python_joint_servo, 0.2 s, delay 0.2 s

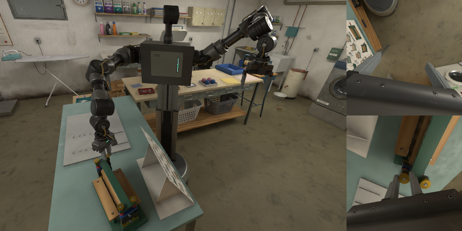R joints 90 15 -124 53 -61 20 -118, 654 -259 1008, 0 0 -100, 95 -31 -1, 25. L joints -17 136 18 105 -71 40 126, 429 485 1355, 0 0 -100, 0 100 0, 110. Torso joints 918. Base. Camera 1287 96 1668, -85 -2 -52, -6 100 5
right.servo_j([1.569, 0.259, -2.169, 0.928, -1.069, 0.349, -2.068])
right.gripper.move(0.025)
left.servo_j([-0.293, 2.368, 0.314, 1.835, -1.246, 0.700, 2.204])
left.gripper.move(0.110)
torso.move(0.918)
base.move(0.000, 0.000, 0.000)

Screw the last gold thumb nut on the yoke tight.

right.servo_j([1.487, 0.287, -1.902, 0.851, -1.242, 0.172, -1.200])
right.gripper.move(0.010)
left.servo_j([-0.289, 2.366, 0.313, 1.838, -1.247, 0.698, 2.204])
